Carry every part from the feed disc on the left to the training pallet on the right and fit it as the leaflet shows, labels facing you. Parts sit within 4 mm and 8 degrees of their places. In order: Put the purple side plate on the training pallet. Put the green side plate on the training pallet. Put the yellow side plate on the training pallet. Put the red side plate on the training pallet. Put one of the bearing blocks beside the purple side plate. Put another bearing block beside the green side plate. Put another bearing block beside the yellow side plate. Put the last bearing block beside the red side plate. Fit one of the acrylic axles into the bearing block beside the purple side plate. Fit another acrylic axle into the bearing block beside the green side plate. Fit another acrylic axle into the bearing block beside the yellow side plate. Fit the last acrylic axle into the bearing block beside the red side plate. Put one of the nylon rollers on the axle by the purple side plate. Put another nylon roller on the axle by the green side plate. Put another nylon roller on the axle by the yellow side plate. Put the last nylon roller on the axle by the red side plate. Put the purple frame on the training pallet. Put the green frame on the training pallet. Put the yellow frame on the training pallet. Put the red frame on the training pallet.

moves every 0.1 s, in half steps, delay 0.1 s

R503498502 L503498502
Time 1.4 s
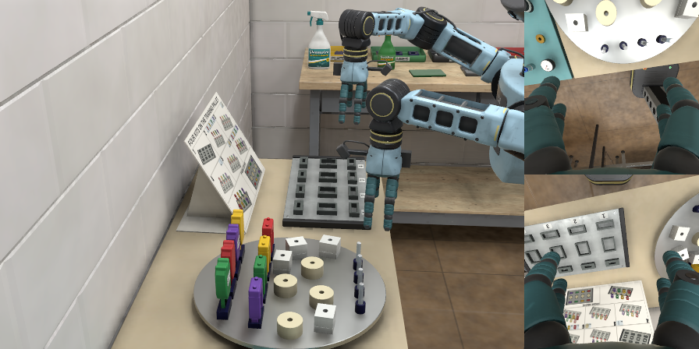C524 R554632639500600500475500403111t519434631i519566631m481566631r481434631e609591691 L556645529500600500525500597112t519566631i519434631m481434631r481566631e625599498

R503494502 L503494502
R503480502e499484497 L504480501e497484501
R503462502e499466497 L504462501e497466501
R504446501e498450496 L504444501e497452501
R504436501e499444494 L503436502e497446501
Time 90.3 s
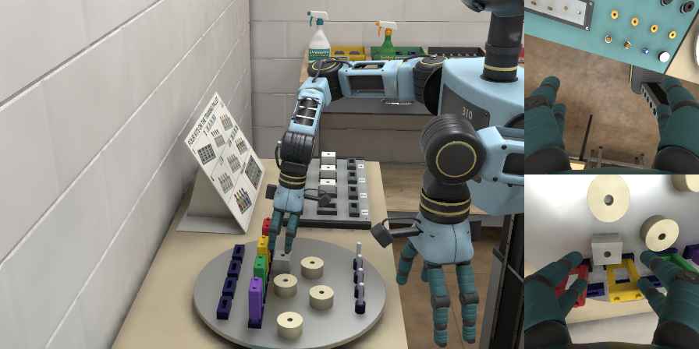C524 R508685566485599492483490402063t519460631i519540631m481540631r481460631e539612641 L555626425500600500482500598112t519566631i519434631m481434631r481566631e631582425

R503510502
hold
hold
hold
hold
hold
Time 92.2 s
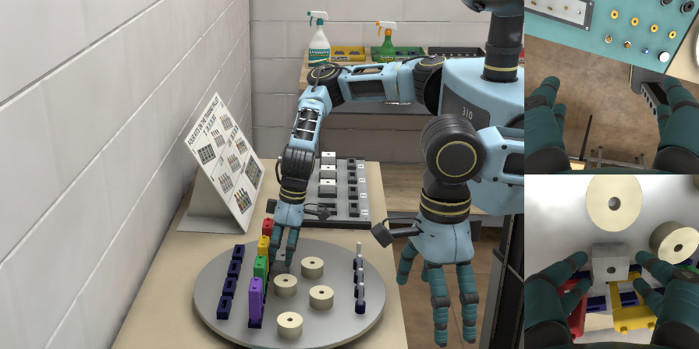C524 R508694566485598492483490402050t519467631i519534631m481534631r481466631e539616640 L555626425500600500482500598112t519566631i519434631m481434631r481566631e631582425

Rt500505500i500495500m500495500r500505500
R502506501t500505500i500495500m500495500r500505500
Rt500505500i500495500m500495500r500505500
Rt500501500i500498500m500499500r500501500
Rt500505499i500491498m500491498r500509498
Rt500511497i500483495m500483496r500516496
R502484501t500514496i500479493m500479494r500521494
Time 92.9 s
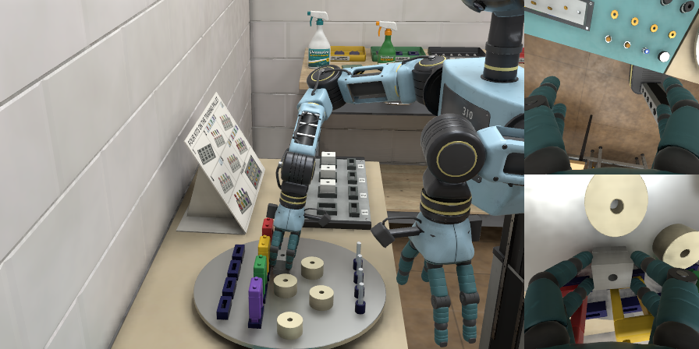C524 R508696566484598492483489402041t519472631i519529631m481529631r481472631e539617640 L556626425500600500482500598112t519566631i519434631m481434631r481566631e631582425

R501458503i500480494r500520494
R501418503
R501380503
R502360504e503442517
R503356507
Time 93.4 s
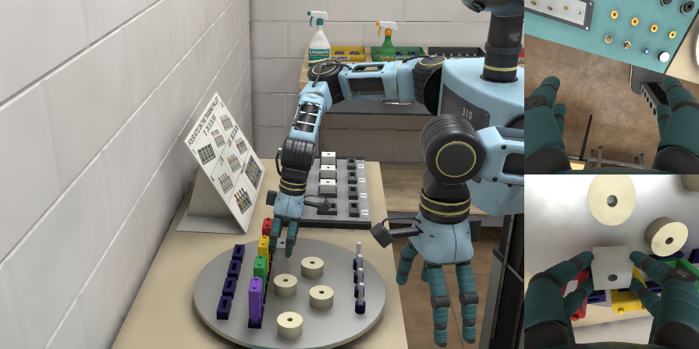C524 R508685566484598492483489402038t519473631i519528631m481528631r481473631e539613642 L555626425500600501482500598112t519566631i519434631m481434631r481566631e631582425

R498378520500508500500
R493412546500518500500
R488444581498534499500
R488470620497550498500
R493482648495564497500
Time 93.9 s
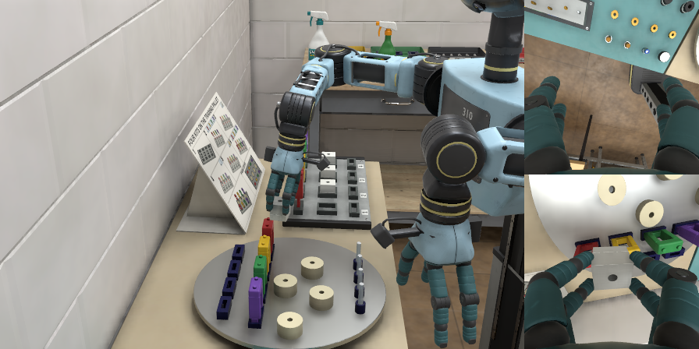C524 R506662573483598493474489404038t519473631i519528631m481528631r481473631e543604648 L555627425500600501482499598112t519566631i519434631m481434631r481566631e631582425

R504490663495572497500
R520490665495578497500
R537490664496582499500
R556492658496584499500
R575492649496582499500
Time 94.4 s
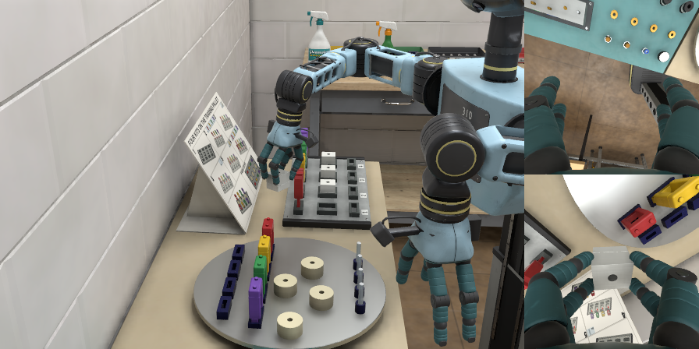C524 R507660605482598497431486430038t519473631i519528631m481528631r481473631e565604666 L555626426500600501482500598112t519566631i519434631m481434631r481566631e631582425

R592492638496580499500
R605492626496578499500e666504517 Le498502499
R604504606497570501500
R592524578497556501500
R573560555497542501500
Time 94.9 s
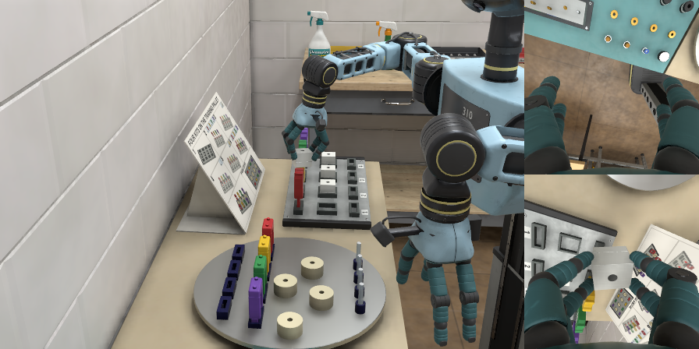C524 R524658634482598503404483479038t519473631i519528631m481528631r481473631e598604674 L556626426500600501482500598112t519566631i519434631m481434631r481566631e631582425

R558598540498530499500e563496490
R547628530500524500500e535496492 Le501492503
R543642525500520500500e513496499
R541632521500516500500e499498502
R536608518499512502500
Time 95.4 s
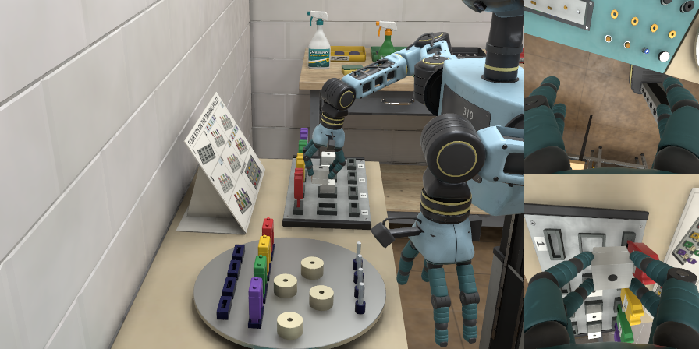C524 R536679644483598507402482503038t519473631i519528631m481528631r481473631e612603672 L556626425500600500482500598112t519566631i519434631m481434631r481566631e631582425

R526574511499508502500
R515540506
R506516502500502500500
R503504499
hold
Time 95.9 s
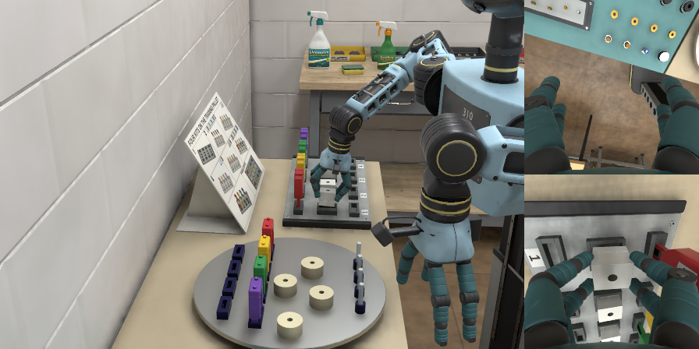C524 R541694646483598507402482509038t519473631i519528631m481528631r481473631e610603673 L556626426500600500482500598112t519566631i519434631m481434631r481566631e631582425

hold
hold
hold
hold
R500498500
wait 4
R503502499
R503504499
R503508499
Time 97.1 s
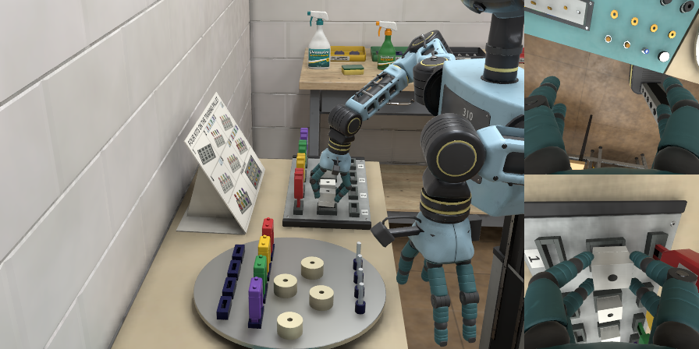C524 R541694646483598507402482509038t519473631i519528631m481528631r481473631e610603673 L556626426500600500482500598112t519566631i519434631m481434631r481566631e631582425

R503508499
R506508502
R511504505
R508504506501500498500
R505504503502500497500
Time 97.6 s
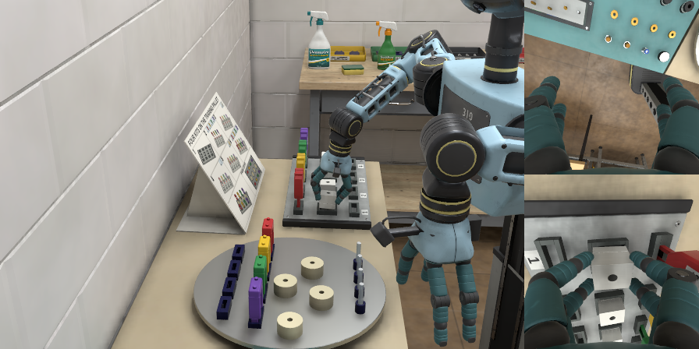C524 R541696646483598507402482509038t519473631i519528631m481528631r481473631e609603673 L555626426500600500482500598112t519566631i519434631m481434631r481566631e631582425

R498506499505500493500
R498508496506500492500
R496510495508500491500
R496510495510500490500
R497510498508500491500
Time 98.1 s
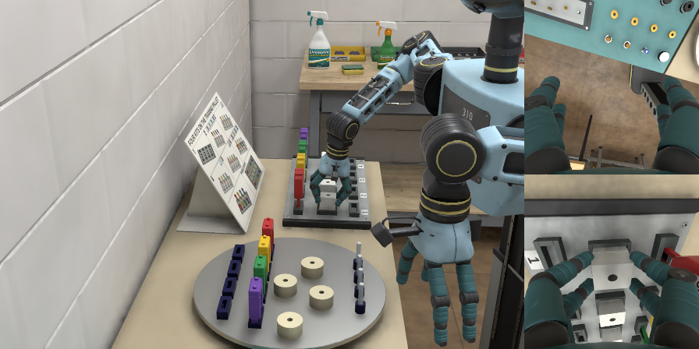C524 R541698646488599511401487508038t519473631i519528631m481528631r481473631e605604673 L555626426500600500482500598112t519566631i519434631m481434631r481566631e631582425

R497512498505500493500
R499512497
hold
hold
hold
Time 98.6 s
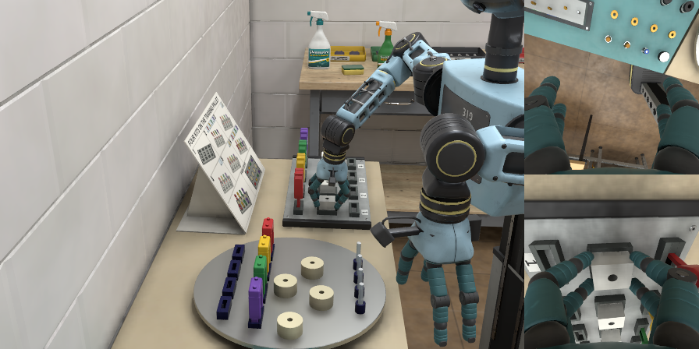C524 R540700645491599514401490508038t519473631i519528631m481528631r481473631e599605674 L555626426500600500482500598112t519566631i519434631m481434631r481566631e631582425

R502500501t500508498i500487497m500487497r500513497
Rt500502500i500497500m500497500r500503500
Rt500498500i500501500m500502500r500498500
R502496501t500496500i500503500m500503500r500496500
R502480501t500494500i500505500m500505500r500494500
R502454501t500495500i500506500m500505500r500494500
R501416498i500504500r500496500e549498492
R497382493m500502500
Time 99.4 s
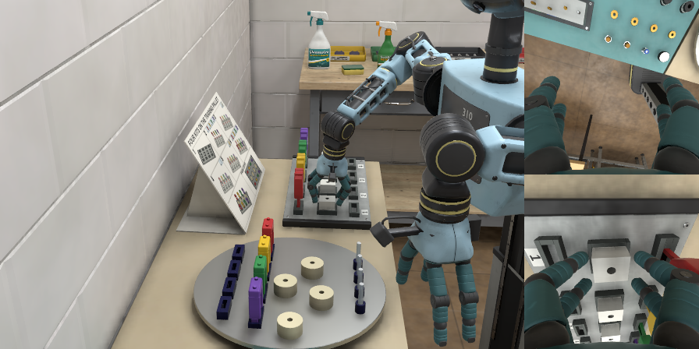C524 R540695646491599514401490508051t519466631i519534631m481533631r481466631e601605674 L555626426500600500482500598112t519566631i519434631m481434631r481566631e631582425

R483370471
R469376447498500499500
R452406421498500496500
R443438400
R436474378495500497500
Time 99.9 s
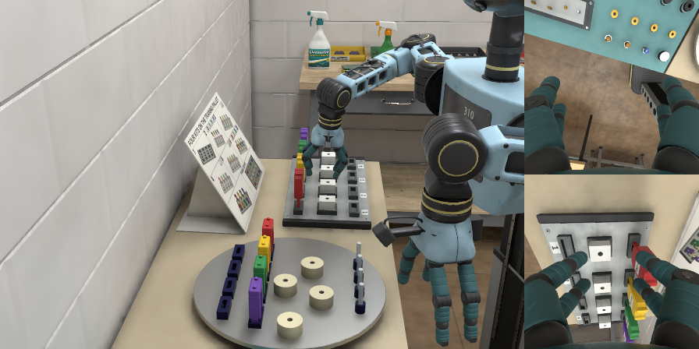C524 R535672636492599513401491508053t519466631i519535631m481535631r481465631e602605674 L556626426500600500482500598112t519566631i519434631m481434631r481566631e631581425

R437498359495500497500
R444512345494500498500
R454516337494500498500e324500435
R470518331492500497500e337500417
R485518332492500497500e354504405
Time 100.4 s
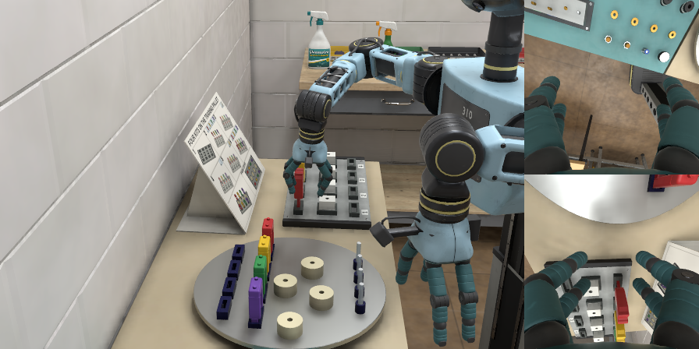C524 R523672605495599510401494509053t519466631i519535631m481535631r481465631e567605667 L555626426500600500482500598112t519566631i519434631m481434631r481566631e631581425

R502518331492500497500e369508390
R515520330491500499500e386516383
R533520333491500499500e403520377
R547520336489500498500e419524371
R562518339e433526369
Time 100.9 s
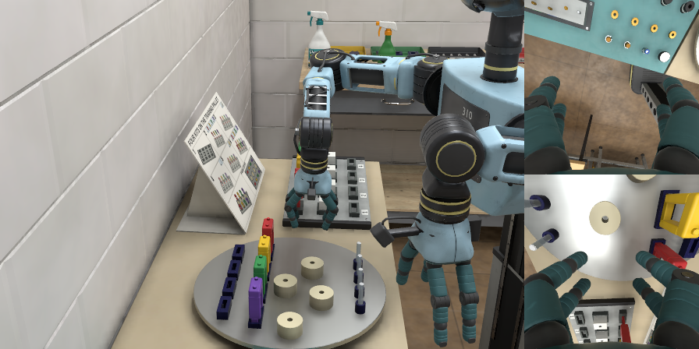C524 R525676570497600507401496509053t519466631i519535631m481535631r481465631e540607644 L555626425500600500482500598112t519566631i519434631m481434631r481566631e632581426

R575520345492500497500e446526363
R584518354492500497500e460528363
R590518365492500497500e475530371
R580514390491500499500e488528390
R566512419e496520417
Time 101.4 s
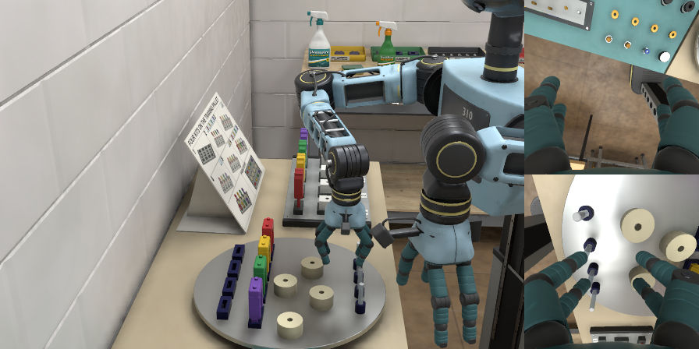C524 R541680539499600503400499510053t519466631i519535631m481535631r481465631e529613614 L555626425500600500482500598112t519566631i519434631m481434631r481566631e632581426

R542508453
hold
hold
hold
R502500501498500499500
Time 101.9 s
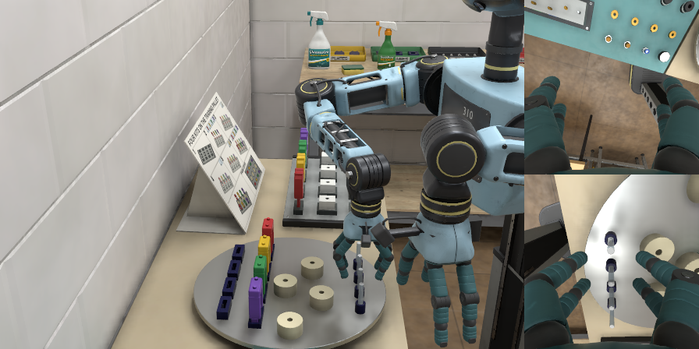C524 R548681531499600501400499510053t519466631i519535631m481535631r481465631e529615604 L555626425500600500482500598112t519566631i519434631m481434631r481566631e632581426

hold
R502506501t500505500i500495500m500495500r500505500
R503518502
R503530502t500505500i500495500m500495500r500505500
R501534503t500505500i500495500m500495500r500505500
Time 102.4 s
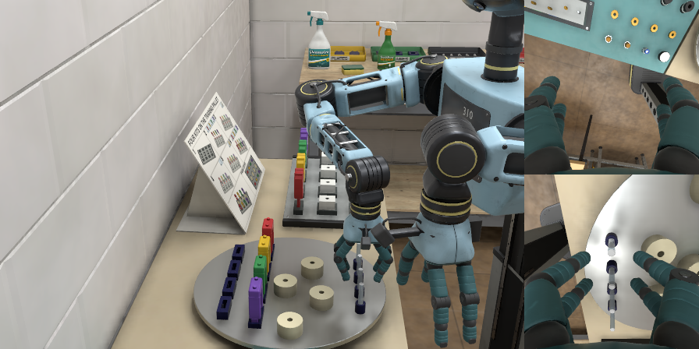C524 R548683531500600500400500510045t519470631i519531631m481531631r481469631e529616604 L556626425500600501482500598112t519566631i519434631m481434631r481566631e632581426

R501532503t500505500i500495500m500495500r500505500
R502524501t500505500i500495500m500495500r500505500
R503514502t500504500i500495500m500495500r500505500
R503506502t500504500i500495500m500495500r500505500
Rt500504500i500495500m500495500r500505500
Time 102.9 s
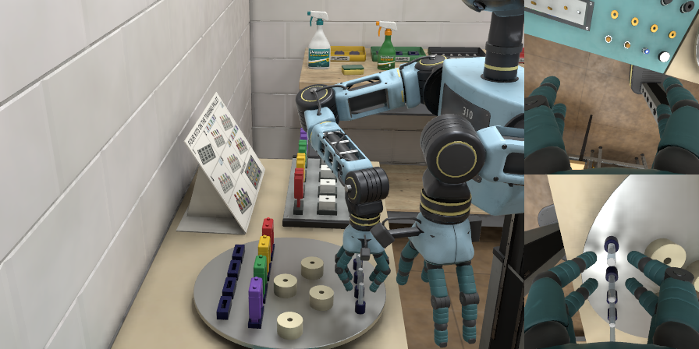C524 R548689530500600500400500510032t519477631i519525631m481524631r481476631e530619603 L555626425500600501482500598112t519566631i519434631m481434631r481566631e632581426

Rt500504500i500495500m500495500r500505500
R501500503t500504500i500495500m500495500r500505500
Rt500504500i500495500m500495500r500505500
Rt500504500i500495500m500495500r500505500
Rt500504500i500495500m500495500r500505500
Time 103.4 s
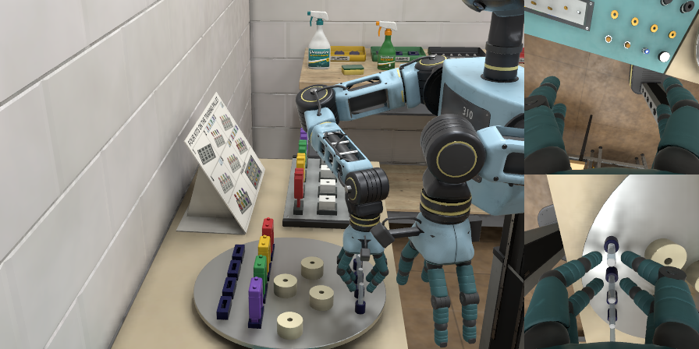C524 R548689531500600500400500510018t519483631i519517631m481517631r481483631e530619603 L555626425500600500482500598112t519566631i519434631m481434631r481566631e632581426

Rt500504500i500495500m500495500r500505500
Rt500504500i500495500m500495500r500505500
Rt500504500i500495500m500495500r500505500
Rt500504500i500495500m500495500r500505500
Rt500499500i500499500m500495500r500505500
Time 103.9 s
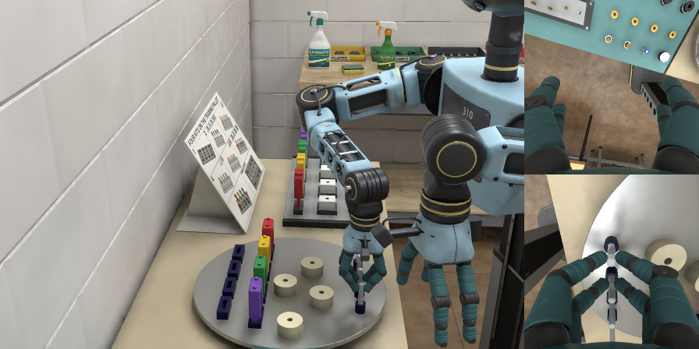C524 R548689531500600500400500510007t519488631i519512632m481510631r481490631e530619603 L555626425500600500482500598112t519566631i519434631m481434631r481566631e632581426

Ri500500499m500495500r500505500
Rt500504498i500494497m500497498r500503498
R502500504t500509497i500488495m500491495r500508495
Rt500512495i500483492m500486492r500514492
Ri500482492m500486492
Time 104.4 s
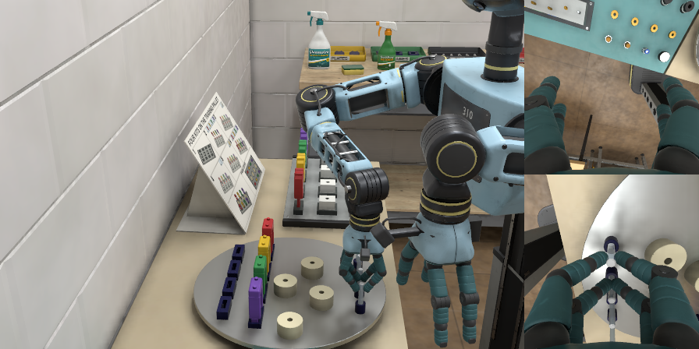C524 R548689531500600500400500510005t519489631i519511631m481506630r481494630e530619603 L555626425500600501482500598112t519566631i519434631m481434631r481566631e632581426

hold
Rm500487493
hold
R503494502
R503470502
R501440503
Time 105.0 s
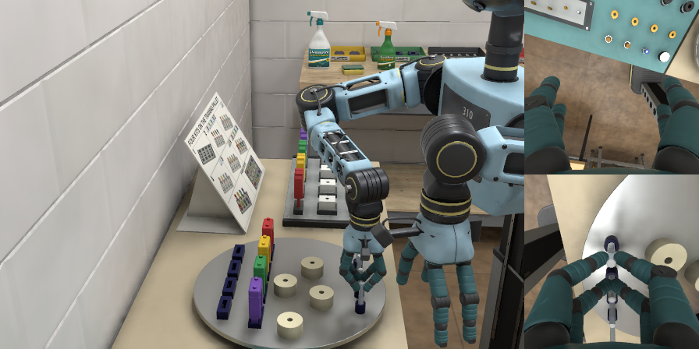C524 R548689531500600500400500510004t519490630i519510631m481505630r481494630e530619603 L555626425500600501482500598112t519566631i519434631m481434631r481566631e632581426

R499410504
R494394513e491446516
R480406532
R464432560
R443458594
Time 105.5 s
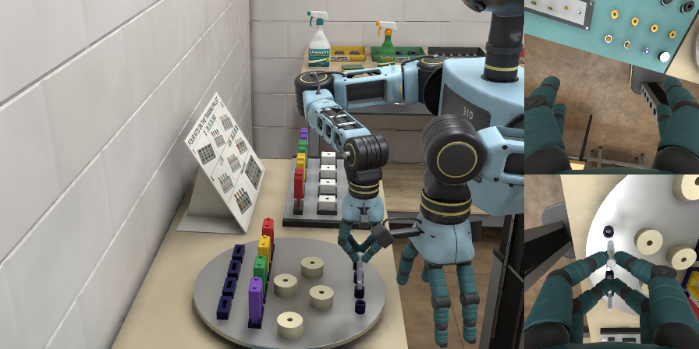C524 R546671534500600500400500510004t519490630i519510631m481505630r481494630e528611607 L556626425500600501482499598112t519566631i519434631m481434631r481566631e632581426

R428474623
R424480642
R428484654
R437484658e574482643
R444484663
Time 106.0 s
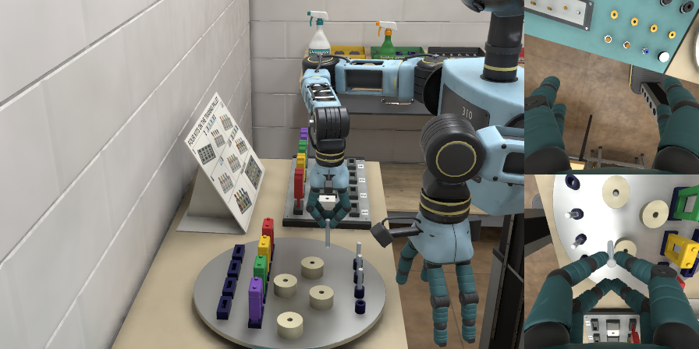C524 R531665559500600499400500510004t519490630i519510631m481505630r481494630e534607633 L555626426500600501482499598112t519566631i519434631m481434631r481566631e632581426

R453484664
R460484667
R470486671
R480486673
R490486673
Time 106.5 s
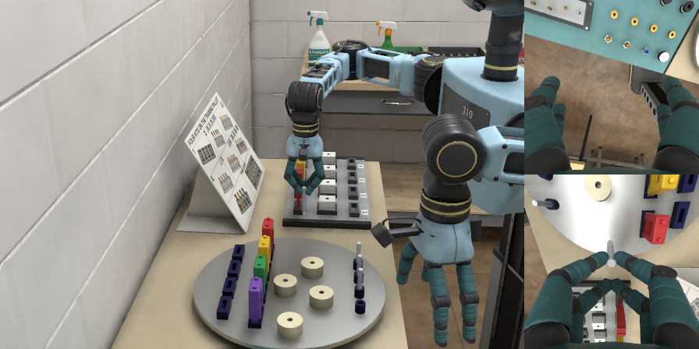C524 R521662593500600499400500510004t519490630i519510631m481505630r481494630e554605659 L555626425500600501482499598112t519566631i519434631m481434631r481566631e632581425

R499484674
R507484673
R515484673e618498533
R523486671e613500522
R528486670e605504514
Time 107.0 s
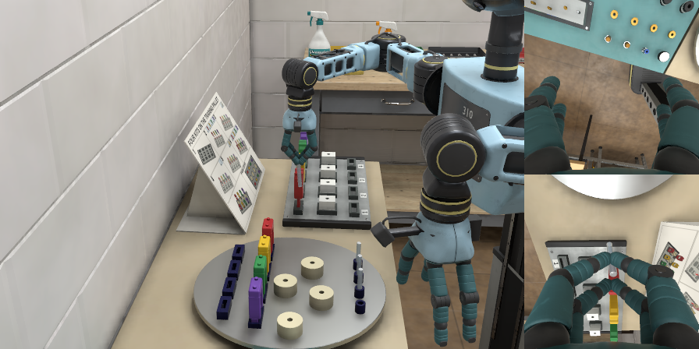C524 R520659629500600499400500510000t519493629i519504629m481505630r481494630e581603672 L556626426500600501482500598112t519566631i519434631m481434631r481566631e631581425

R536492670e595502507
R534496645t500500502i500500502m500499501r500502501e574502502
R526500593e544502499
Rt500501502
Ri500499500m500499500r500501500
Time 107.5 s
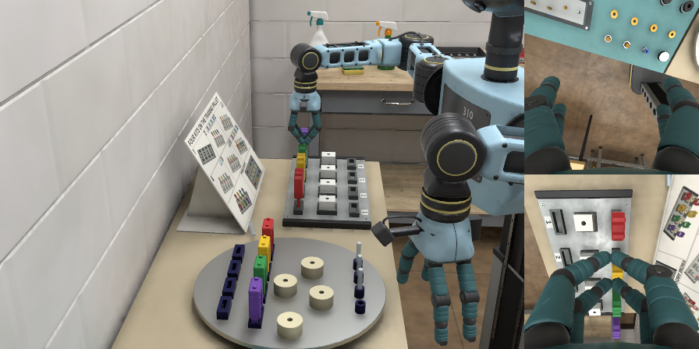C524 R525657657500600499400500510000t519492631i519506631m481507631r481493631e599604674 L556626426500600500482500598112t519566631i519434631m481434631r481566631e631582425

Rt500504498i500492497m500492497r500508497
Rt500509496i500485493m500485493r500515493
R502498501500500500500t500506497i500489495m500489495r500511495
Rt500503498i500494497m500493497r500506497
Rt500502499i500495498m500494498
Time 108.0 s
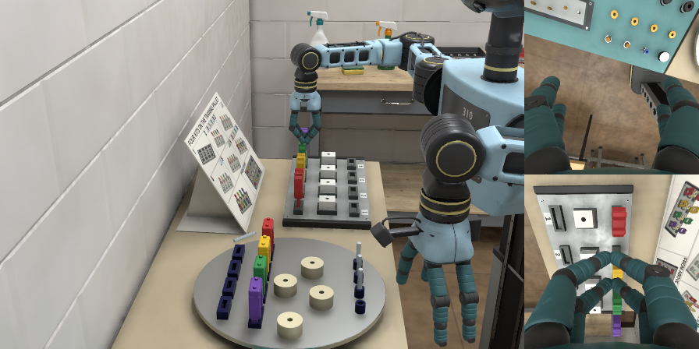C524 R525657658500600500400500510000t519493631i519505631m481506631r481494631e600604674 L555626426500600500482500598112t519566631i519434631m481434631r481566631e631582425

hold
R501500484t500494502i500504501m500503501r500497501
R497502462t500469506i500531506m500530506r500470506
R493506429t500453503i500556502m500555501r500445502
R489508400t500450497i500555497m500555497r500445497
R485508378i500537494
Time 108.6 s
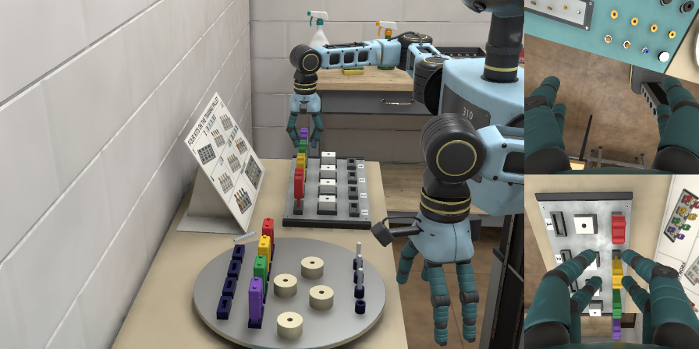C524 R524658653500600500400500510049t519465637i519530637m481530637r481470637e598604674 L556626426500600500482500598112t519566631i519434631m481434631r481566631e631582425

R484510365i500517495m500517495r500483495
R483510362
R485510366t500500499i500502499m500501499r500499499
R489508386
R491506411
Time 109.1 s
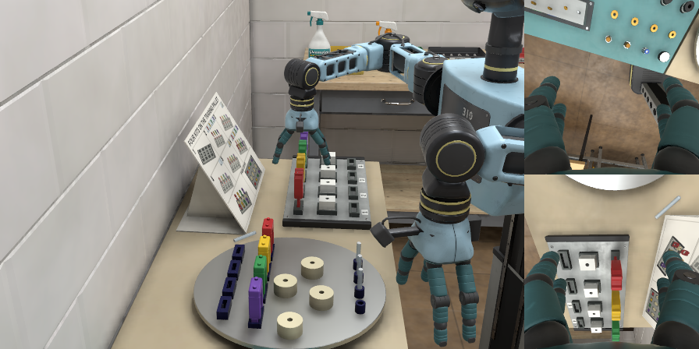C524 R521660626500600501400500510111t519434631i519566631m481566631r481434631e581604672 L555626426500600500482500598112t519566631i519434631m481434631r481566631e631582425

R495504443
hold
hold
hold
hold
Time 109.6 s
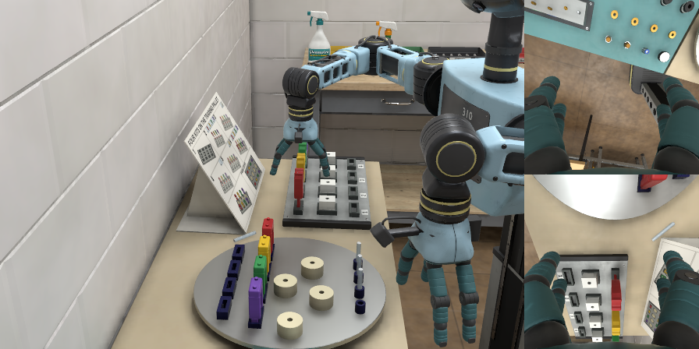C524 R520661614500600500400500510111t519434631i519566631m481566631r481434631e572605669 L555626426500600500482500598112t519566631i519434631m481434631r481566631e631582426

hold
hold
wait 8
R496504502500490500500t500509500i500492500m500492500r500508500
R491512503500480500500t500513500i500488500m500488500r500512500
R487520505500470500500t500512500i500489500m500489500r500512500
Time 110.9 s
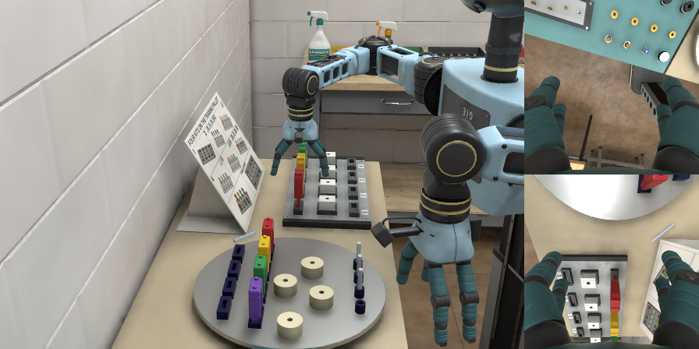C524 R519661614500600500400500507106t519440631i519562632m481562632r481438631e572605669 L556626426500600500482500598112t519566631i519434631m481434631r481566631e631582425

R484526506500462500500t500512500i500489500m500489500r500511500
R481530506500454500500t500512496i500489500m500489500r500511500
R475532507500448500500t500512490i500489497m500489496r500511495
R474536509499444502500t500517483i500490492m500489491r500511490
R473538508499442502500t500514485i500486485m500485484r500517483
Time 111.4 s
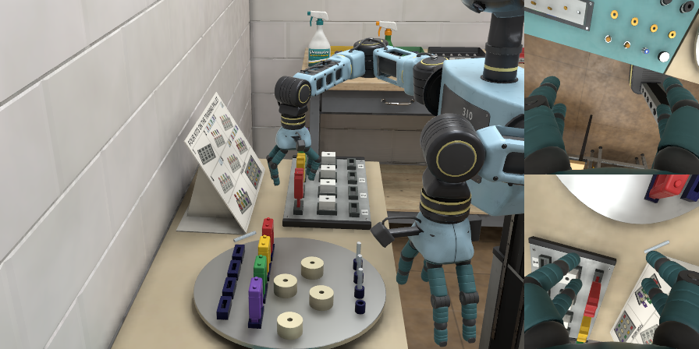C524 R515667615501600500403501476068t519460624i519545630m481544630r481456629e569606668 L555626426500600500482500598112t519566631i519434631m481434631r481566631e631582425

R474538509501440503500t501511489i500485484m500485484r500514485e480502494
R474538509502440501500t501509494i500487486m500488487r500511488
R473536508501440503500t500508497i500491490m500492491r500508492
R472538510500440500500t500502498i500492494m500492495r500508495
R472538510499440502500t500503499i500492497m500493497r500507497
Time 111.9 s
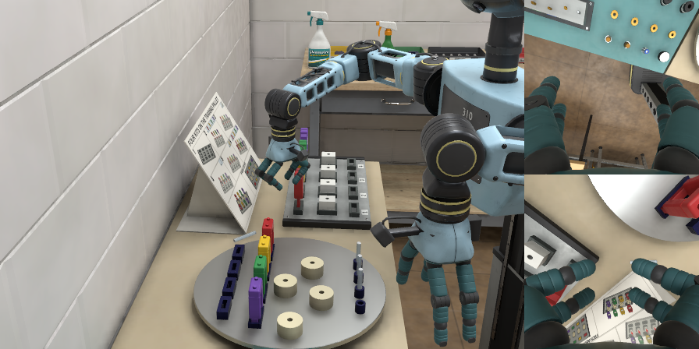C524 R509676616500600500422500437031t519478610i519526611m481526611r481475611e565607666 L555626426500600500482500598112t519566631i519434631m481434631r481566631e631582426

R473538511500440500500t500503499i500499500m500499500r500501500
R474538509499440502500t500503500i500496500m500497500r500503500
R473536508501442503500t500502499i500496498m500496498r500504498
R473538508501442503500t499500500i500499499m500499499r500501499
R472538510502440501500i500499500m500499500r500501500
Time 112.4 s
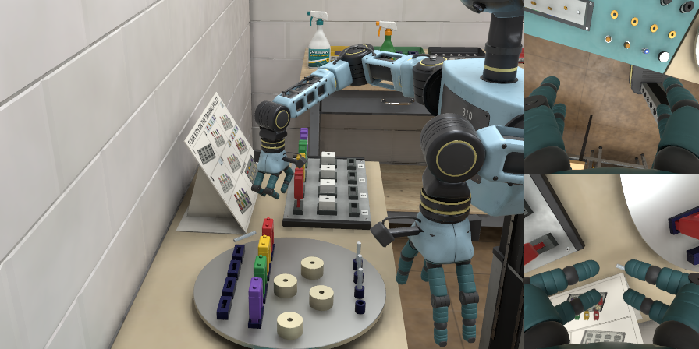C524 R502684618500600500457500410022t519481609i519519609m481519609r481481609e561609664 L555626426500600500482500598112t519566631i519434631m481434631r481566631e631582425

R473538508500440500500t500500501
R474538509500440500500
R474538509499444502500
R477540509499448502500e480510484
R480540508501454503500e480510484
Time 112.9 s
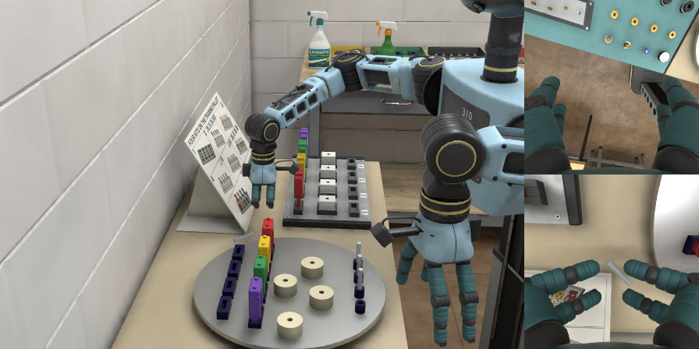C524 R496692620501600500498500400022t519481609i519519609m481519609r481481609e556612660 L555626426500600500482500598112t519566631i519434631m481434631r481566631e631582426

R484540506501462503500e480508484
R487540505502470501500
R491536503500478500500
R496526502
R499514502499494502500
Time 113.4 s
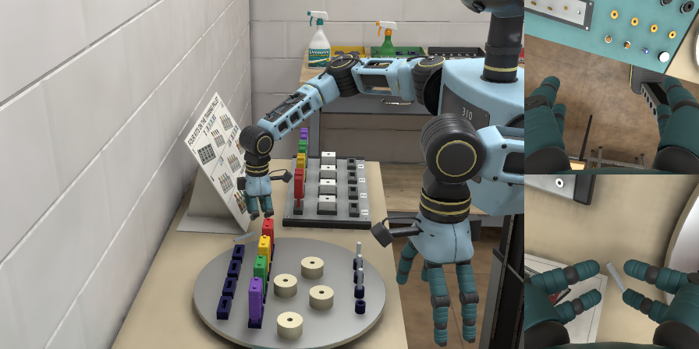C524 R493701620501600500523500403021t519481609i519519609m481519609r481481609e552614657 L555626426500600500482500598112t519566631i519434631m481434631r481566631e631582426

hold
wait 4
R503498499
hold
hold
hold
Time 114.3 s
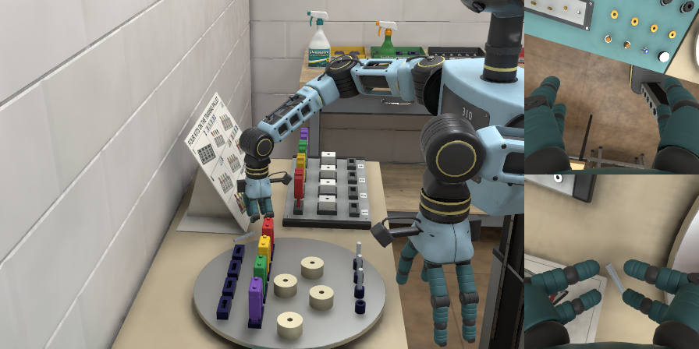C524 R493702620500600500524500403021t519481609i519519609m481519609r481481609e552615657 L555626426500600500482500598112t519566631i519434631m481434631r481566631e631582426

R502512501
R502526501
R502538501
R503544502
R503542502
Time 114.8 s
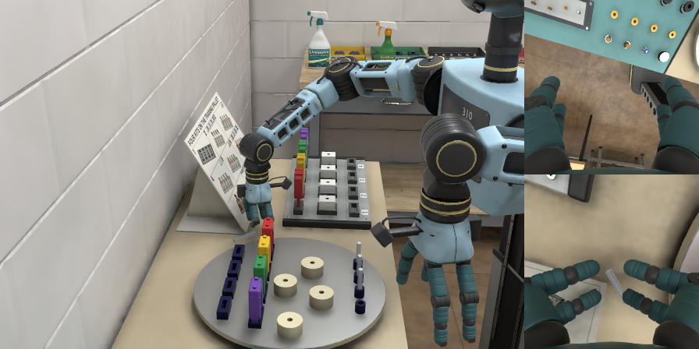C524 R493706621500600500524500403021t519481609i519519609m481519609r481481609e551616656 L555626426500600500482500598112t519566631i519434631m481434631r481566631e631582426

R504538501502500501500
R503530499
R503522499
R502514501
R502508501
